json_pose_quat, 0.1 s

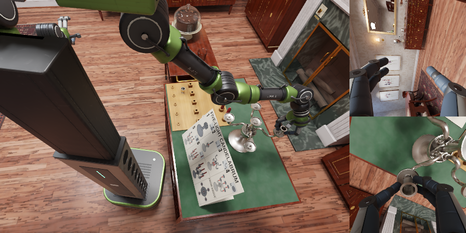R 149 -860 1020, 1 5 -100, 66 75 4, 24, tips 0 -21 144, 12 19 146, -12 20 146. L 501 325 1233, 95 24 -18, -17 -4 -98, 80, tips 0 49 146, 12 -48 147, -12 -48 147. Base. Camera -347 -345 1817, 53 5 -85, 13 -99 2
{"right": {"position": [0.149, -0.860, 1.020], "rotation": [0.003, -0.352, -0.936, -0.024], "gripper": 0.024, "thumb": [0.000, -0.021, 0.144], "index": [0.012, 0.019, 0.146], "middle": [-0.012, 0.020, 0.146]}, "left": {"position": [0.501, 0.325, 1.233], "rotation": [0.507, -0.605, 0.473, -0.392], "gripper": 0.080, "thumb": [0.000, 0.049, 0.146], "index": [0.012, -0.048, 0.147], "middle": [-0.012, -0.048, 0.147]}, "base": [0.000, 0.000, 0.000]}

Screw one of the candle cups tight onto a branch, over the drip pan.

{"right": {"rotation": [-0.003, -0.082, -0.997, -0.017], "gripper": 0.020, "thumb": [0.000, -0.019, 0.144], "index": [0.012, 0.016, 0.145], "middle": [-0.012, 0.018, 0.145]}, "left": {"rotation": [0.506, -0.605, 0.473, -0.393], "index": [0.012, -0.048, 0.146], "middle": [-0.012, -0.048, 0.146]}}
